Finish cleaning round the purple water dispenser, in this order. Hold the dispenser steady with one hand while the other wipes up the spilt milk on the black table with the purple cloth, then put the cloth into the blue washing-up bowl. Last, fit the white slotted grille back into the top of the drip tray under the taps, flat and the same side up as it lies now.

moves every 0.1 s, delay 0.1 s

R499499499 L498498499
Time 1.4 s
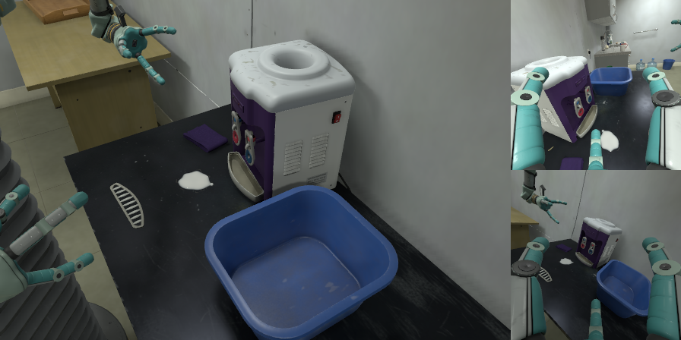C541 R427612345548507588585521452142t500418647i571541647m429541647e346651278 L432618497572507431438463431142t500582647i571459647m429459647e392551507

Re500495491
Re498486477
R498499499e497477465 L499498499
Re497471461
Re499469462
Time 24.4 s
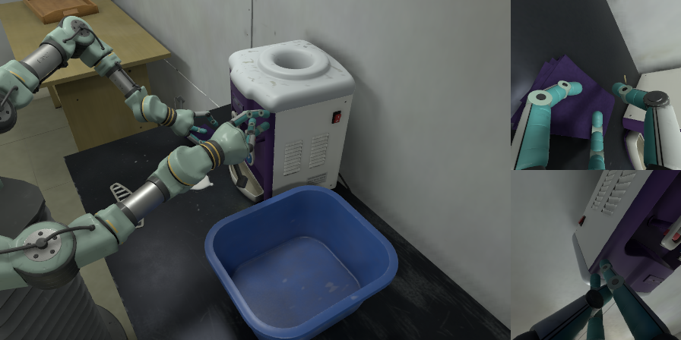C541 R505634436572503569431500572031t500534630i510511655m480511654e414634345 L460702526572561533556421526053t500536647i530486646m470486646e371614517

R499499500 Li501494501
Li502495501m500495500
Rm498500501 Li502495501
Rm498500501
Lt500495500i497501501m503501501
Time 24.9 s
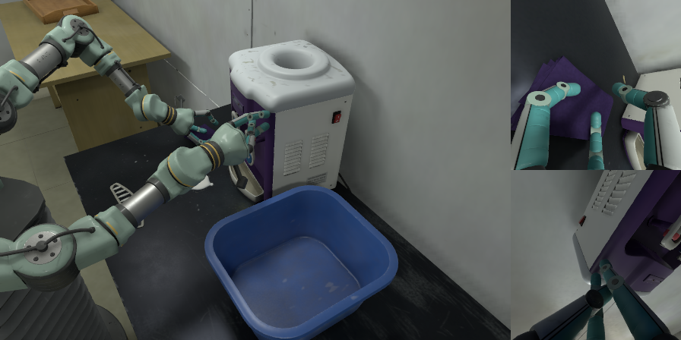C541 R505634436572503569431500572031t500534630i509510655m480512656e414635345 L460701526572561533556421526055t500536647i530483646m469482646e371613517

Rm498500501 L498501498i496502500
Rm498499501 L498502498t500495500i496502500m504502500
Rm500498500 L498502498t500495500i495502500m505502500
Rm501497500 L498502499t500495500i495502500m505502500
Rm499499500 Lt500495500i495501500m505501500
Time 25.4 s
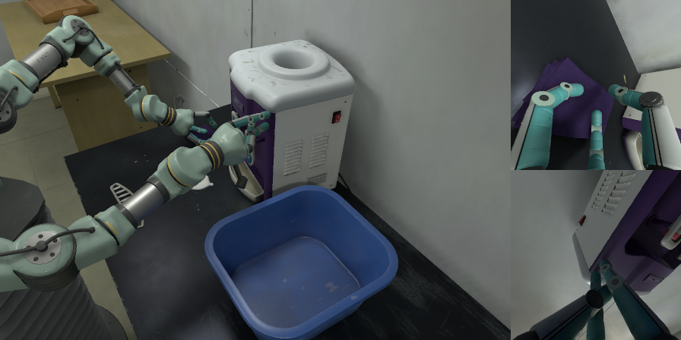C541 R505634436572503569431500572030t500534630i509510655m481510657e414635345 L460702526572561533556421526044t500529647i526486647m473486647e371614517

Rm500498500 L498502499t500495500i495501500m505501500
Rm501498500 Lt500495500i495501500m505501500
Rm502498499 L498502499t500495500i495501500m505501500
Rm501498499 L498502499t500495500i495501500m505501500
Rm500499500 L497502499t500495500i495501500m505501500
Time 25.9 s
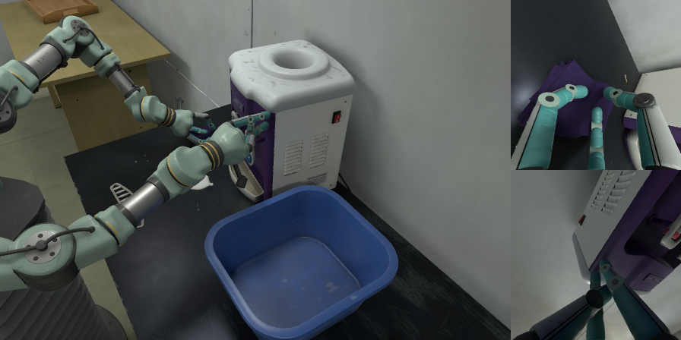C541 R505633436572502569431500572029t500534630i509510655m482509656e414635345 L459703526572561533556421526030t500521647i521490647m478489647e371614517

Rm502498499 Lt500495500i495501500m506501500
Rm503497499 L498501499t500495500i494501500m506501500
Rm504497498 L498501499t500495500i494501500m506501500
Rm504496498 L498502499t500495500i494501500m506501500
Rm505496498 L498502498t500495500i494501500m507501500
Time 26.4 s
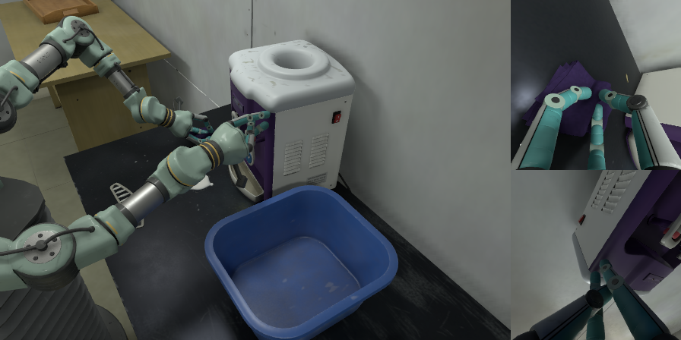C541 R505633436572502570430500572029t500534630i509510655m482509656e414635345 L459703526572561533556421526016t500513647i516493647m483493647e371614517

Rm504497499 L498502498t500495500i493501499m507501499
Rm504497499 L498502498t500495500i492501499m508501499
Rm504497499 L498503499t500494500i492501499m508501499
Rm503498499 Lt500494499i496499499m508501499
L498503499t500493499m509501499
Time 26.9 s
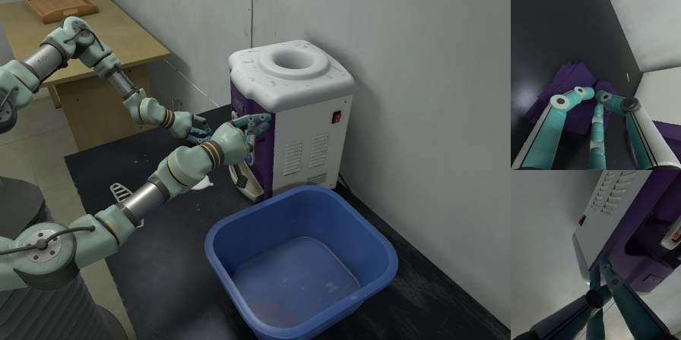C541 R505634436572503569431500572025t500534630i509510655m487506654e414635345 L458704525572561533556421526007t500508648i513496648m487496648e371614518

L498502499t500491495i486504493m513504493
Lt500481488i473512483m525511483
Lt500472480i463517471m535516470
Lt500472480i463518470m532515472
Rm500501501
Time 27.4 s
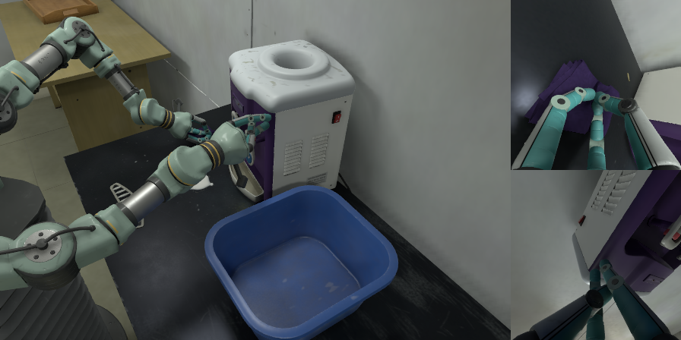C541 R505634436572503569431500572025t500534630i509510655m488506654e414635345 L458704525572561533556421525000t500505647i511497647m494499645e371614517

Rm499501501
Rm497502501
Rm498501501
R499499501
R500499501m497502501
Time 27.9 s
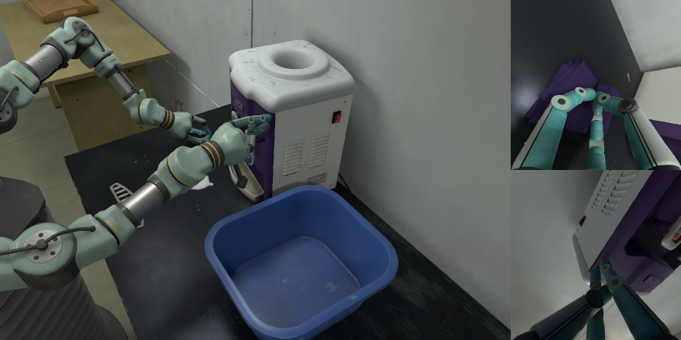C541 R506634436572503569431500572025t500534630i509510655m488506655e414635345 L458704525572561533556421526000t500505647i511497647m494498645e371614517

Rm496502501
hold
Rm494502501
Rm493503501
hold
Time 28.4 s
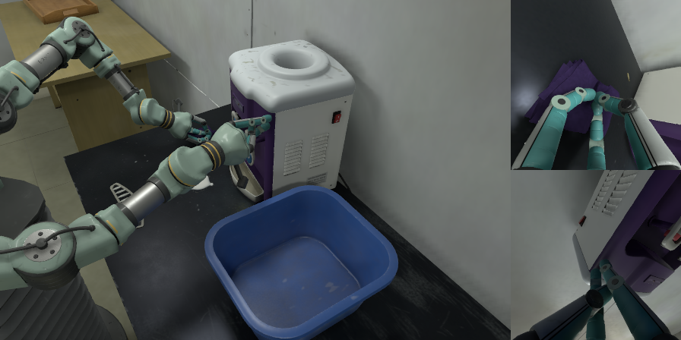C541 R506634436572503569431500572024t500534630i509510655m489506655e414634345 L458704525572561533556421526000t500505647i511497647m494498645e371614517

Rm492503501 L497501498500501500500
Rm491504501 L494501492500503500500
Rm491504501 L490501484500505501500
Rm490504501 L484501473499508501500
Rm490504501 L480501465499511501500
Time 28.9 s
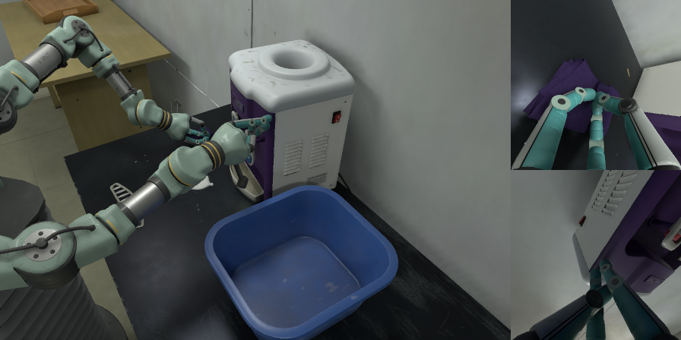C541 R506634436572503569431500572024t500534630i509510655m489506655e414634345 L456704522573561530557421523000t500505647i511497647m494498645e371614518

Rm489505501 L478501461499512500500
Rm488505500 L478501460500512500500
Rm487506500 L481501459499512501500
R499499502m486506500 L485501459499512501500
Rm489505500 L490501459499512501500
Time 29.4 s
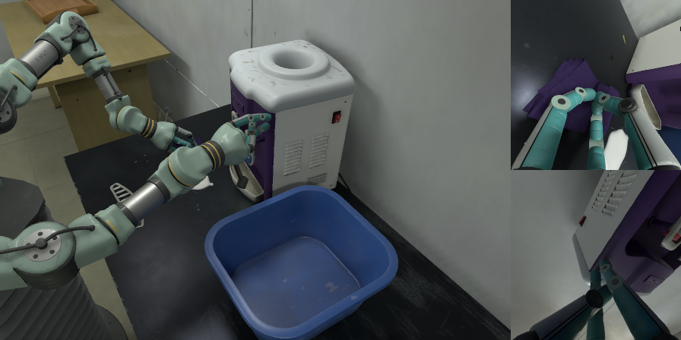C541 R506634436572503569431500572026t500534630i509510655m486508654e414634345 L449704507577561518560421514000t500505647i511497647m494498645e369611518

Rm488505501 L493501458499511500500
Ri503502501m490504502 L495501458499511500500
L496501459500510500500
Ri504502501 L499501461500509500500
Ri504503500m494502502 L504501465499508500500
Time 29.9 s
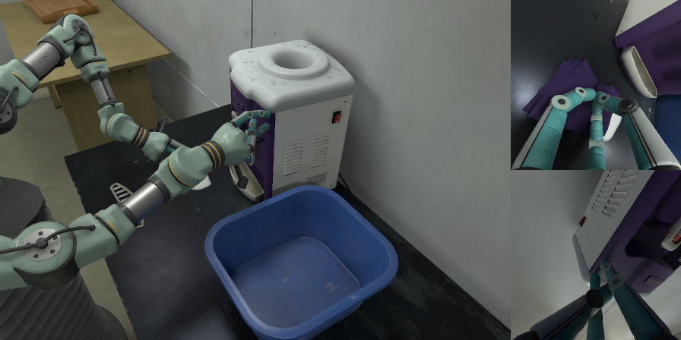C541 R506634436572503569431500572032t500534630i510511655m480511653e414634345 L446704487579562504562421503000t500505647i511497647m494498645e370612518

Rm495502503 L513501472499506500500
Ri505504500 L520501478499504501500
Ri504503501m496502503 L526501482
Ri504502501 L528501485
Ri504502501 L528501485500501500500
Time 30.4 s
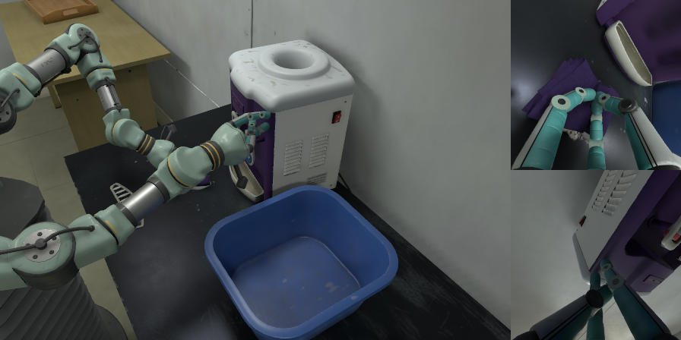C541 R506634436572503569431500572031t500534630i510511655m481510655e414635345 L452704477578562499562422499000t500505647i511497647m494498645e374619517

Rm495502501 L525501483
Rm496502501 L517501479500501500500
Ri503502501 L507501478
Rm497502501 L494501482499501500500
L483501491499502500500
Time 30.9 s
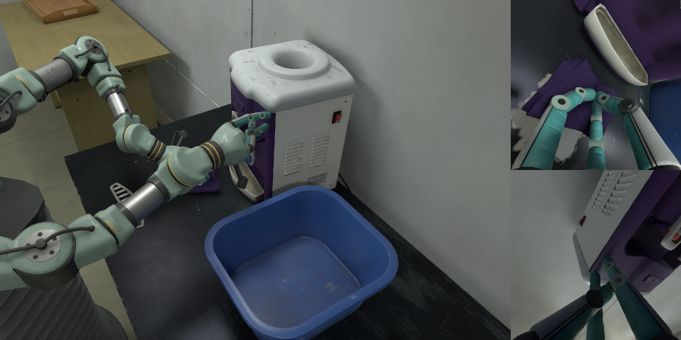C541 R506634436572503569431500572033t500534630i514513656m482509656e414635345 L461704470578562498562421498000t500505647i511497647m495498645e379628515

Ri500500499m498502501 L474501499
Ri499499499m498501501 L469501504500502500500
Ri498498499m499501501 L466501507
Ri499499500m500500501 L468501510500502501500
L475501513
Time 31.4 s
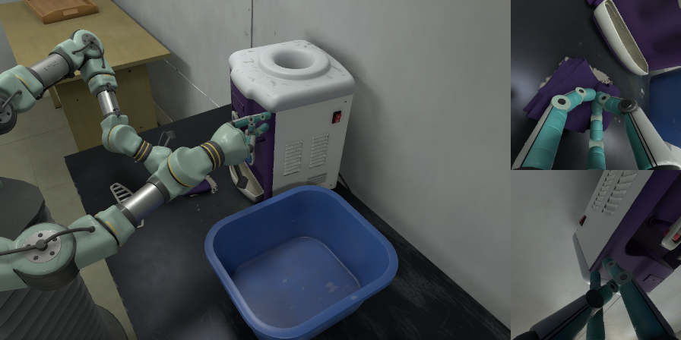C541 R506634436572502569431500572032t500534630i514513655m483509656e414635345 L450704469579561496561421497000t500505647i511497647m494498645e376623516

R500499502 L484501517
L496502520
Rm499501500 L506501520
L516501513500499500500
L524501503
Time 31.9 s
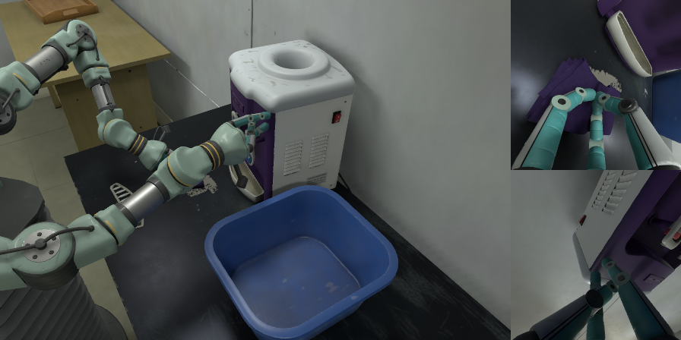C541 R505633436572502569431500572031t500534630i513512656m484509656e414635345 L446704475578562495562421496000t500505647i511497647m494498645e373616517

Rm500500501 L529501494500498500500
L530501489500498500500
L528501485500498500500
R500501502 L523501483
L513501482
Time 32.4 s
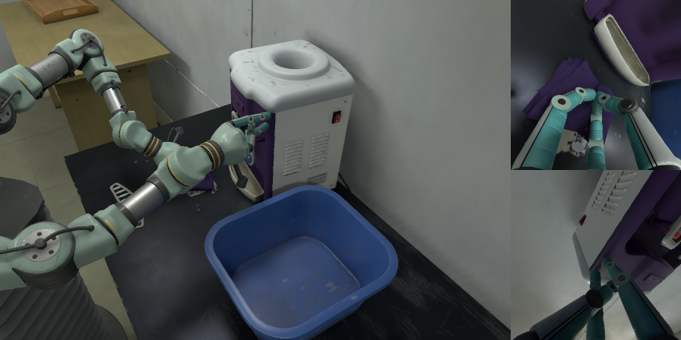C541 R505633436572502569431500572030t500534630i513512656m484508656e414634345 L459704473579562497562421498000t500505647i511497647m495498645e376623516

L501501484
L487501491
L476501499500501501500
L469501505500502501500
R500500502 L468501507
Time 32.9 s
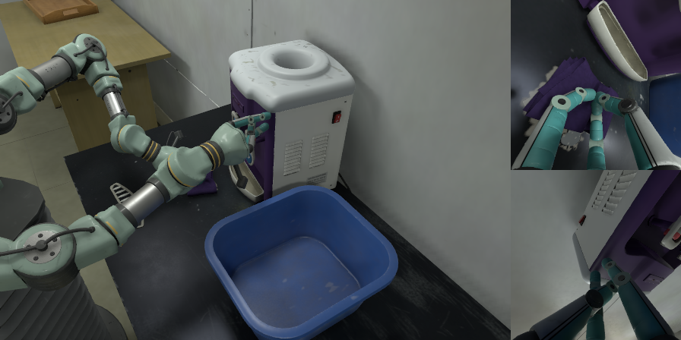C541 R505634436572502569431500572031t500534630i513512656m484509656e414635345 L456704469579562497562421497000t500505647i511498647m494498645e378626516

L473501504499502500500
L482501499
L496502490
Rm500501499 L509502481
L518501474
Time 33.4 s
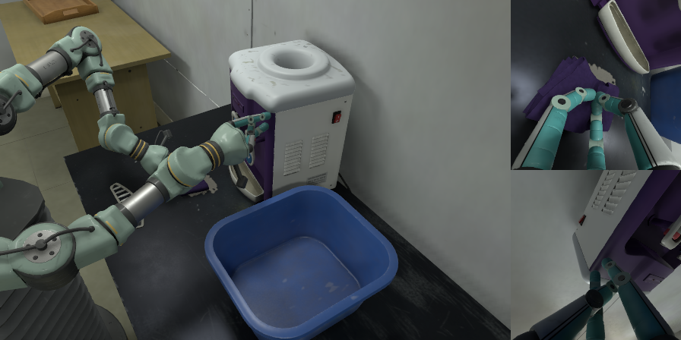C541 R505633436572502569431500572030t500534630i513512656m484508656e414635345 L449704469579561495561421497000t500505647i511498647m495498645e375621517

Rm499502500 L523501472
Rm501502500 L524501471
R501500501m500503501 L522501470
Rm502501500 L517501467500501500500
Rm502501500 L512501464500502500500
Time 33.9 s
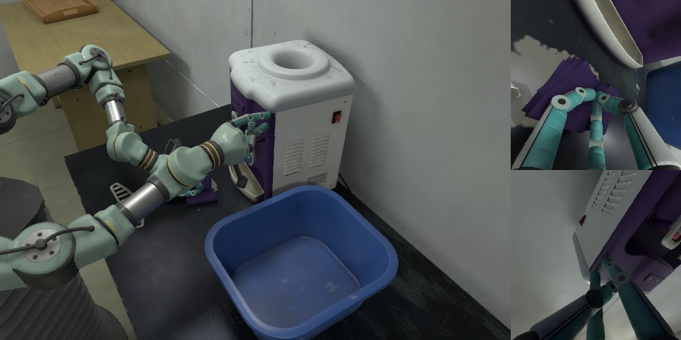C541 R505633436572502569431500572031t500534630i513512656m483509656e414635345 L458704457579562495561421497000t500505647i511497647m495498645e381633514

L507501462500503501500
L504501462
Rm502500500 L502501468499502500500
L501501476499502500500
L500501487
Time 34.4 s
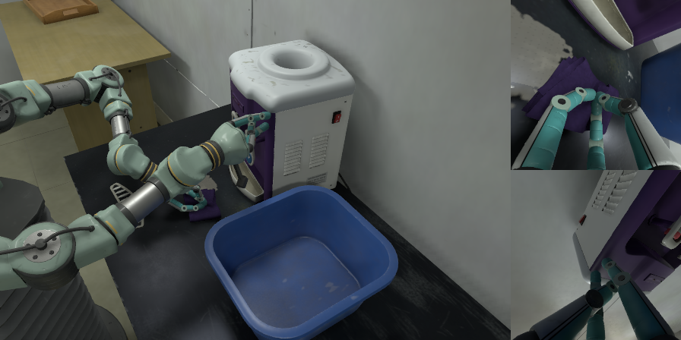C541 R505633436572502569431500572030t500534630i513512656m484509656e414635345 L461704443578562493562421495000t500505647i511497647m495498645e388646508

L500501493
hold
Rm501500499
hold
Rm500501499 L499500499
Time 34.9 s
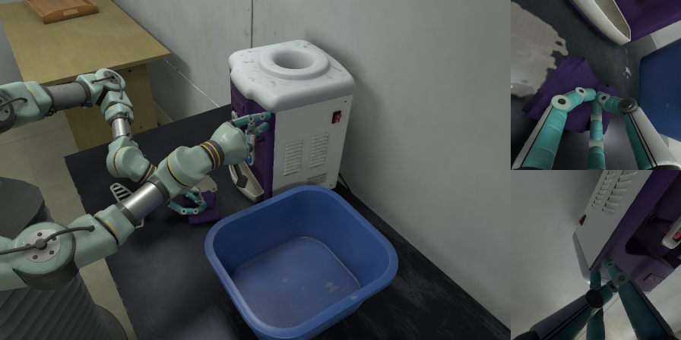C541 R505633436572502569431500572030t500534630i513512656m484508656e414635345 L461704440578562492561421494000t500505647i511497647m495498645e389648507

Rm501501500 L500497499
L500492499
Rm501501500 L501483500
Rm503500499 L501474502
L503465504500500501500
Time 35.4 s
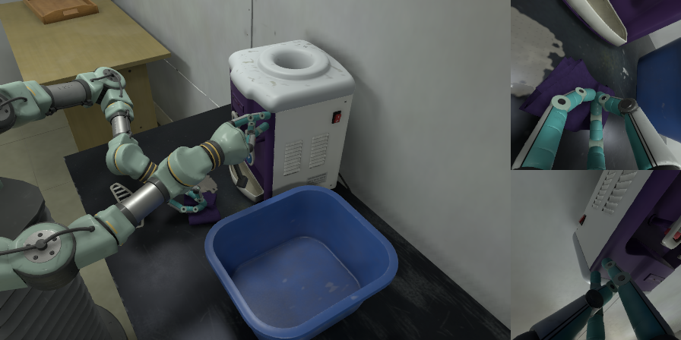C541 R505633436572502569431500572030t500534630i513512656m484509655e414635345 L462701440578562492562421494000t500505647i511497647m495497645e389647507

Rm503499499 L505458506501501502500
Rm501500500 L508453509501502504500
L509452511501504506500
L509454511501504507500
Rm502500500 L508460510501504507500
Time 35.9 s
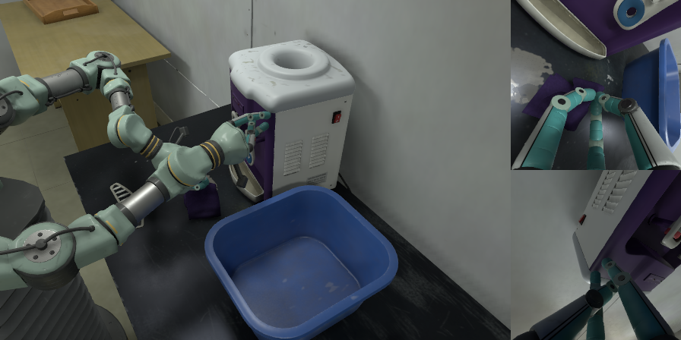C541 R505633436572502569431500572030t500534630i513512656m484508655e414635345 L464684443575565491565424492000t500505647i511497647m495497645e389636510

L506471507501503505500
Rm503500500 L504481505500502503500
Rm504499500 L502490502
Rm503499500
Rm502500500
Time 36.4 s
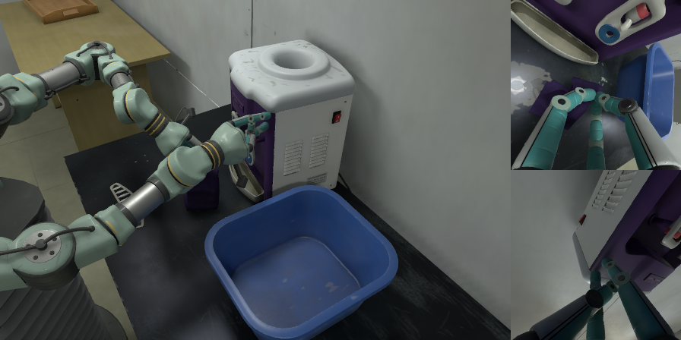C541 R505633436572502569431500572030t500534630i513512656m485508656e414635345 L467672446570571488570429489000t500505647i511497647m495497645e387629512

hold
Rm503500499 L499499500
Rm502500500
hold
Rm501501500
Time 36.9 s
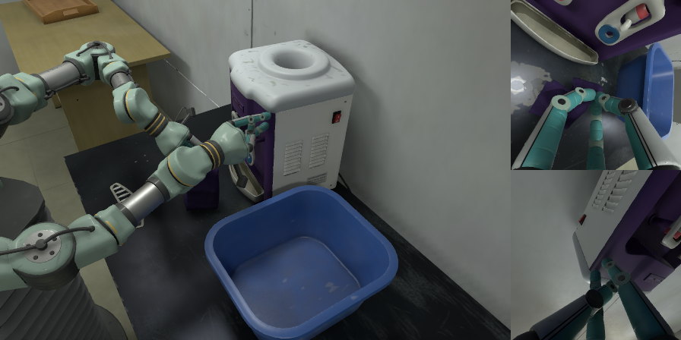C541 R505633436572502569431500572029t500534630i513512656m485508656e414635345 L467672446570571488570429489000t500505647i511497647m495497645e387629512

Rm501500499
Rm500501500
Rm501501499
Rm502500499
hold
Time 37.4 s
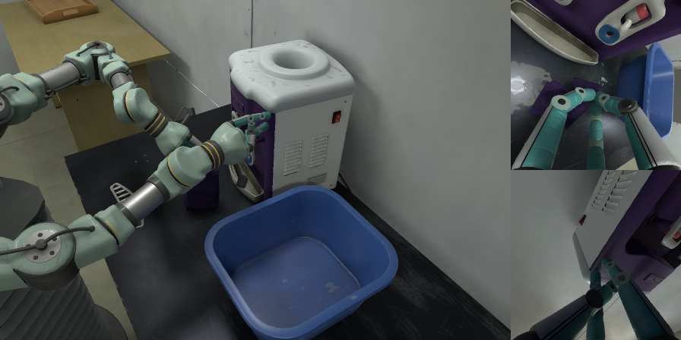C541 R505633436572502569431500572030t500534630i513512656m484508656e414635345 L467672446570571488570429489000t500505647i511497647m495497645e387629512

hold
Rm503499499
Rm504499499
hold
hold
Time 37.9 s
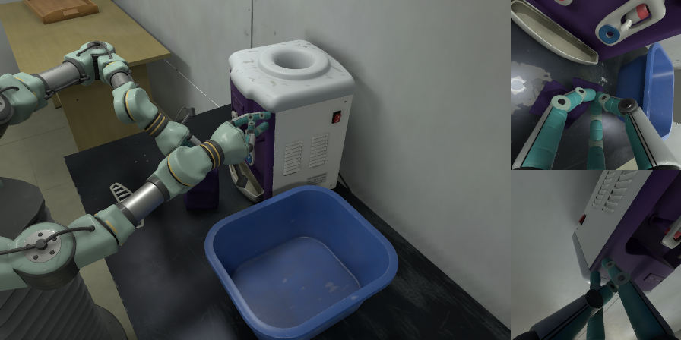C541 R505633436572502569430500572030t500534630i513512656m484508655e414635345 L467672446570571488570429489000t500505647i511497647m495497645e387629512

Rm505499499
hold
Rm505498499
Rm504499499
hold
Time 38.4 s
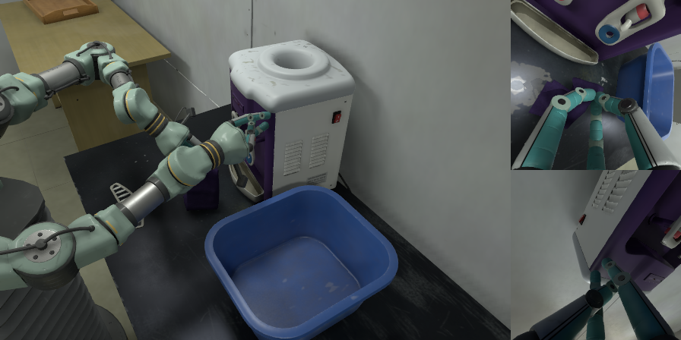C541 R505633436572502570430500572030t500534630i513512656m485508655e414635345 L467672446570571488570429489000t500505647i511497647m495497645e387629512

hold
hold
hold
hold
hold
